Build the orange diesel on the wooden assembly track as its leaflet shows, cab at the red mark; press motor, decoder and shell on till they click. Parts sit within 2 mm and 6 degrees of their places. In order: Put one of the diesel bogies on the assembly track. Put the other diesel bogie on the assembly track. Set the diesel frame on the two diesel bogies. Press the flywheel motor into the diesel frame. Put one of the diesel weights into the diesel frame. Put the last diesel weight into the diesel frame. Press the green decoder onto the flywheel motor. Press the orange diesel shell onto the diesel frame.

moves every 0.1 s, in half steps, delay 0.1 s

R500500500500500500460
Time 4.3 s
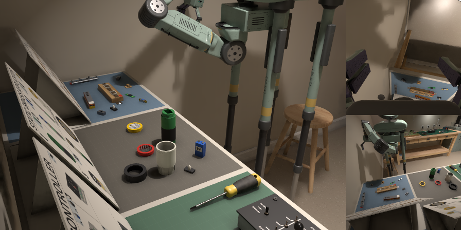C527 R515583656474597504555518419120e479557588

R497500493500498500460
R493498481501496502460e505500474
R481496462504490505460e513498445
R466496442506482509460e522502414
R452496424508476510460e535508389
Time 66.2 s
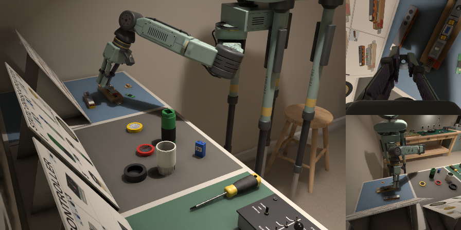C527 R433612552453588491561540569014e538580515

R499494535497526493500
R501502525507524486500
R505504517515520483500
R510504513520518481500
R511504511522516480500
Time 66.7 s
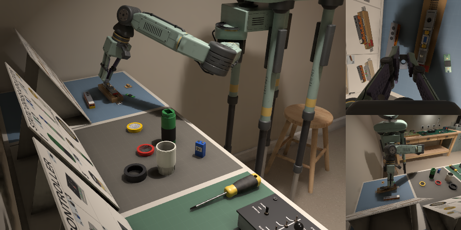C527 R434611560461592504577531555014e533583516

R511506511522514480500
R513506510522512480500e484518502
R511508506521510483500e490512502
R509510505520510486500e492514501
R506512504513506490500e492516501
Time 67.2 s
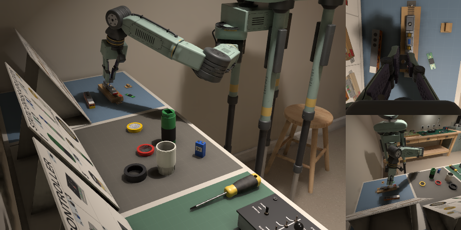C527 R437612562478594527587506549014e529588516

R503516503507504495500e496516500
R503520503503502497500e497516499
R501520502
R500514500
hold
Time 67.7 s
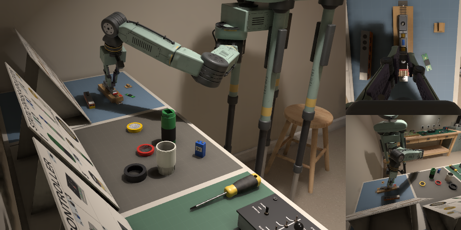C527 R438617563483593532588500547014e529591516

hold
hold
R500502500
R500504500501500502500
R502506499
R502506499
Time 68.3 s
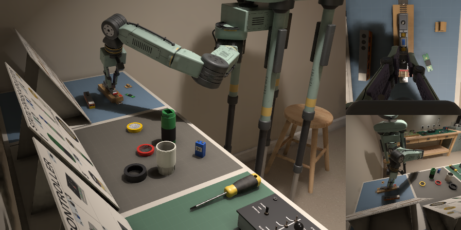C527 R438618563482593533588500547014e529592516

R500510500
R498514501
R500514500
R500512500
hold
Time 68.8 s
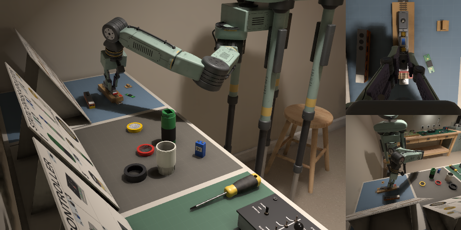C527 R438621563482593533588500547014e530594516

hold
hold
R500500500500500500515
R500500500500500500513
hold
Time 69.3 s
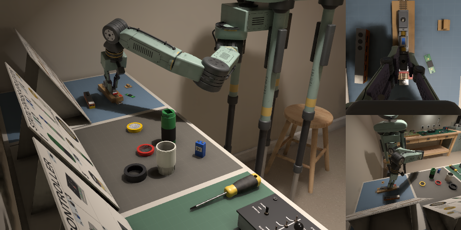C527 R438621563482593533588500547018e530594516

hold
hold
hold
R500494500
R500482500
R503472501497498499500
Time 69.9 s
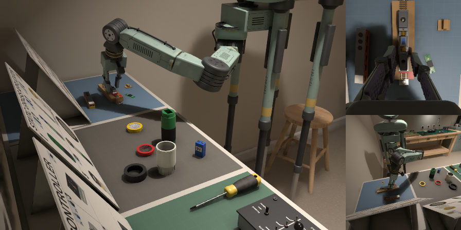C527 R438620563482593533588500547028e529593516

R507468501496494500500
R515470505491490499500e513464499
R525472509485486500500
R533478513481480497500
R538484513479476496500
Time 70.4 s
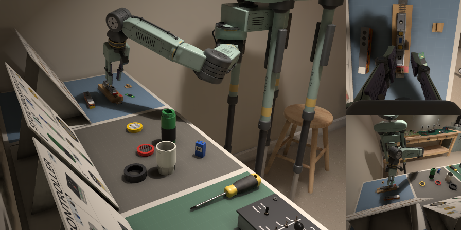C527 R442613565480595523584504555028e532584516

R539498510479474491500
R538516509483474483500
R530534505487478477500e487468512
R526542505490482476500
R521540504494486479500
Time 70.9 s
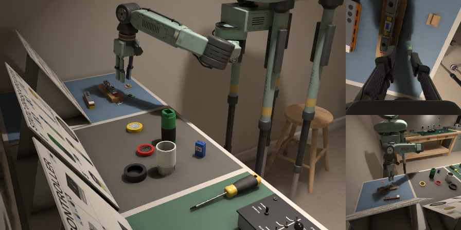C527 R451616567491600503570504571028e531574518

R513532501495490487500
R506522500497496493500
hold
R501502502
hold
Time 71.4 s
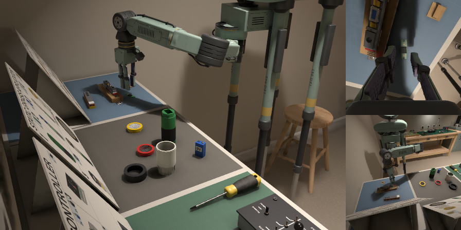C527 R454622567500600500566500575028e529575519

R500500500
R500506500
R500516500
R500526500
R500532500e501510497
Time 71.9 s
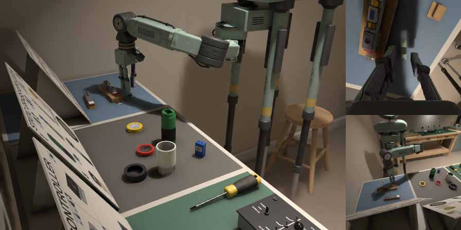C527 R454625567500600500566500575028e529577518

R500534500
R500526500
R500516500
hold
R500502500
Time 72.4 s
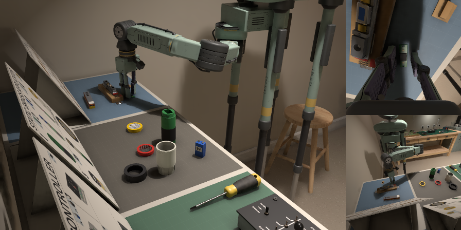C527 R454631567500600500566500575028e529579518

R500500500500498500473
hold
hold
hold
hold
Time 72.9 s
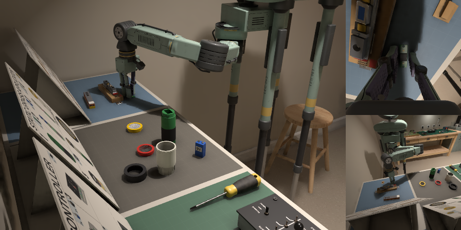C527 R454631567500600500565500576013e529579518

hold
hold
hold
hold
hold
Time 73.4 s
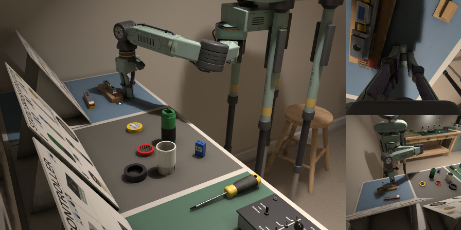C527 R454631567500600500565500576012e529579518

R500486500
R498470501500502500500
R488446503499506503500
R474428504500512504500e486466514
R455426507499522507500e472464522
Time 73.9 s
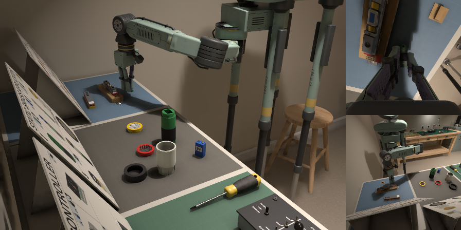C527 R451620568498600500569502573012e527574520

R442440510497528508500
R434464512497532503500
R435490511499532496500
R450512509501526493500
R466524507501518493500
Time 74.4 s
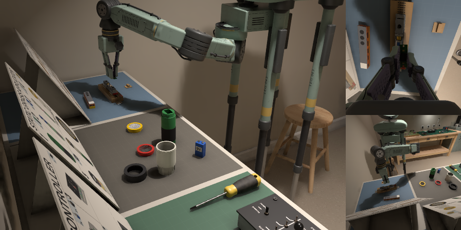C527 R435613571499600500586501551012e513573527

R484528502e483508507
R494528500
R500518500
R502508499500500500500
hold
